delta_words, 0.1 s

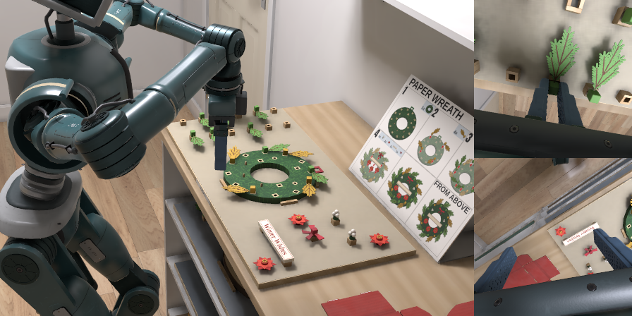R -10 629 1135, 0 100 0, 0 0 100, 110. L -20 894 1837, -3 100 4, -94 -1 -34, 14. Base. Camera 1778, 2 50 87, 100 -3 0

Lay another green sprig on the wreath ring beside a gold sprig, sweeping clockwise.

R right 0 L right 0 tipaway 0 close 3
